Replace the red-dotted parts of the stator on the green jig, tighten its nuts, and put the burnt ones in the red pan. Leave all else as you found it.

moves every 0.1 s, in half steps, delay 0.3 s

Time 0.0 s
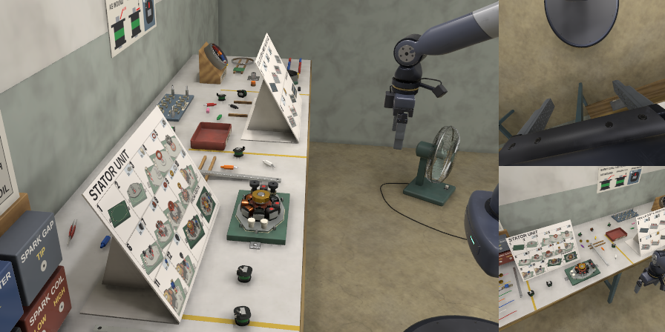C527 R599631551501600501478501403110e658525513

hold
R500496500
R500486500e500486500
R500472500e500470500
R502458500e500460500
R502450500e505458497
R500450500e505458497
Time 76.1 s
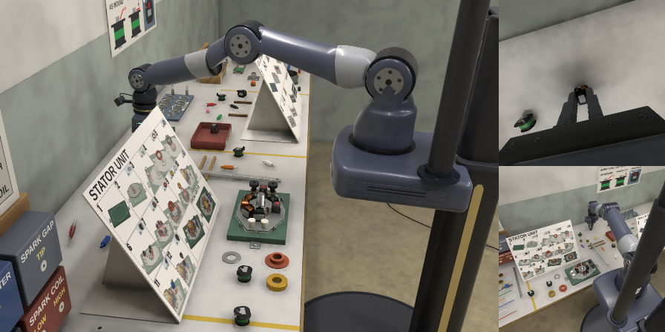C527 R423665596493600501507500600018e500572569

R521458497500492502500
R538452495500484502500
R557448494499478504500
R574440492499472506500
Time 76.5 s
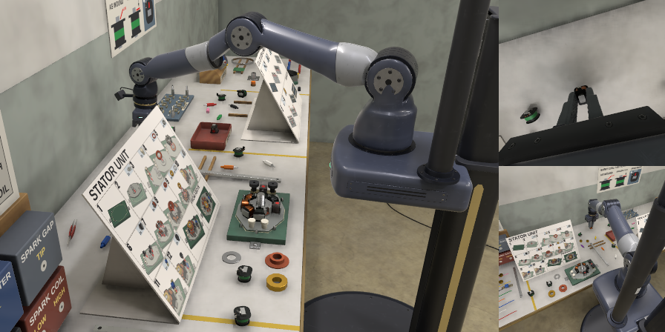C527 R425657595492600500504500600018e502561568

R585438490498468508500
R591444490497466512500
R598454489496468516500
R600470488496474517500
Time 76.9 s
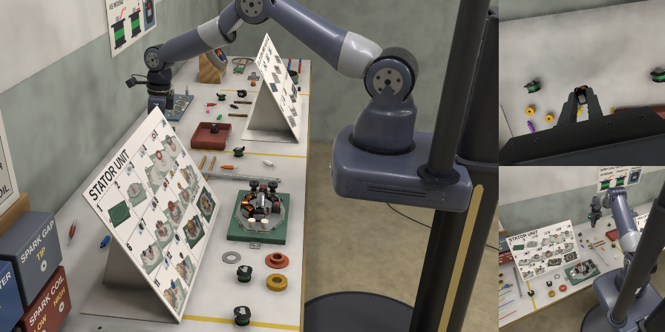C527 R438647594489599498487500599018e511538568

R602480488493478521500
R604488489490480524500
R601490490488482524500
R603492491488480524500
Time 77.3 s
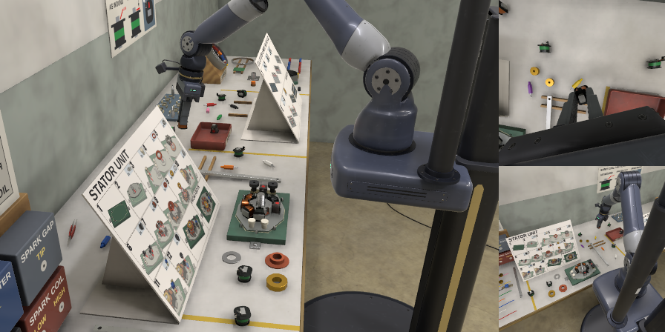C527 R459638591477597492465500594018e527519569

R603492491488480524500
R603494491487482526500
R601496492485486525500
R593500499483496529500
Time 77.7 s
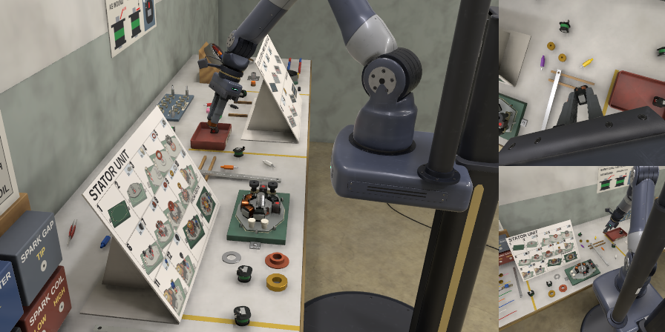C527 R484636589460589478451500587018e541511574

R587508505481508534500
R577514515480520538500
R568518523481528543500
R563522528482536545500
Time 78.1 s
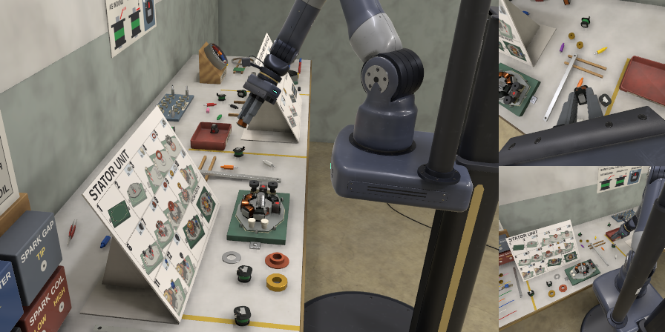C527 R503636588446577467448500586018e554512586

R556522531485538544500
R556522533489540545500
R552522532494538542500
R549526527496534540500
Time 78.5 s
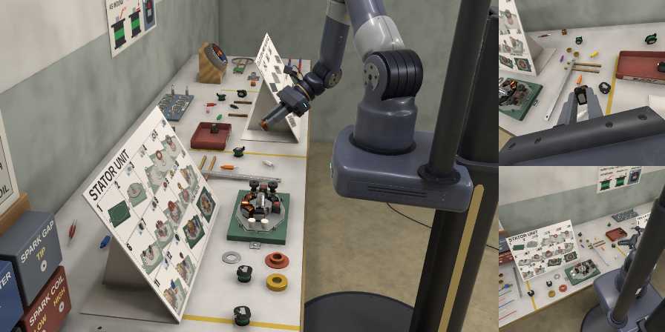C527 R517640593418550474470500595018e569529609

R542526521499528535500
R531528516499522527500
R524532512499516520500
R516536508500510516500
